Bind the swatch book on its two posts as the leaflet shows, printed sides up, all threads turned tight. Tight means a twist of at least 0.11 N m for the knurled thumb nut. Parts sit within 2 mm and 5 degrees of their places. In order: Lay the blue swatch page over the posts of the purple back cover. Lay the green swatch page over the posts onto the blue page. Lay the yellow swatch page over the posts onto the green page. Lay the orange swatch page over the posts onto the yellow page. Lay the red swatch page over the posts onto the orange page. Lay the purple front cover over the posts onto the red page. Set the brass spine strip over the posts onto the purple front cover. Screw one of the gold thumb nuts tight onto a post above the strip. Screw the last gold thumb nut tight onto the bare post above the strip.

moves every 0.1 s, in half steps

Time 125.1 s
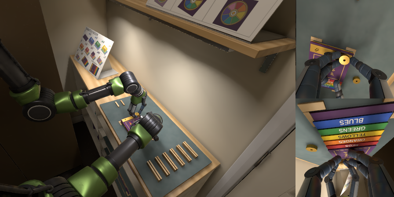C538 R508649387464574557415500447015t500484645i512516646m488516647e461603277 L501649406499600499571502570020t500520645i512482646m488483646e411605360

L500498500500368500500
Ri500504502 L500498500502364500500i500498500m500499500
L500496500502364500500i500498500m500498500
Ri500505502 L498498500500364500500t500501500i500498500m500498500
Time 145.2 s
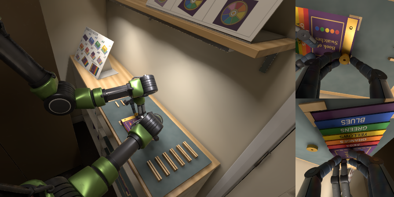C538 R508649387464574557415500447016t500484645i512516647m488516647e461603277 L500650406502600499436502577021t500520645i512482646m488482646e429598364

L500498498500578502500t500493498i500506499m500505499
L500500498500618502500t500491496i500508498m500507497
L500498500500632500500t500490497m500508498
L500498500500634500500t500492497m500505498
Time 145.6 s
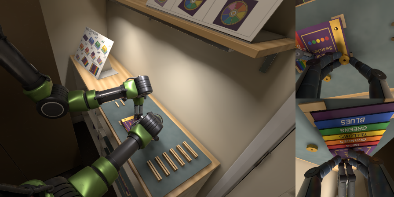C538 R508649387464574557415500447015t500484645i512516646m488516647e461603277 L500650405500600498488502599016t500518645i512485646m488485646e421602361

L500498500502636498500m500504499
L500498498502636498500t500494498i500505498m500503499
L500498498501632496500t500495499i500504499
L502496498501598496500t500498500i500502500m500501500
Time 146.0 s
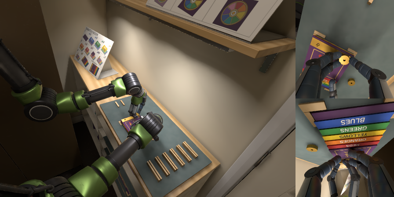C538 R508649387464574557415500447015t500484645i512516646m488516647e461603277 L501650405498600498564503577017t500518645i512485646m488485646e411605360

Lt500501500i500499500m500499500
L500498500500482498500t500502500i500498500m500498500
L498500500500424500500t500503500i500497500m500497500
L498500500500384500500
